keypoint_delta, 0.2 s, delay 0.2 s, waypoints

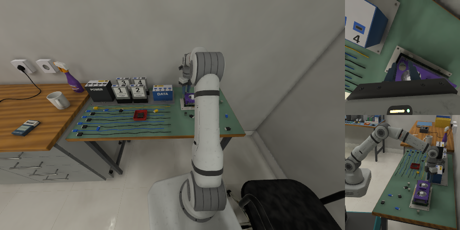R 100 499 716, 0 100 0, 83 0 56, 31. Camera 590, 0 72 69, 100 0 0

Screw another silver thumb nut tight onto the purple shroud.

R518468497510501491490500513
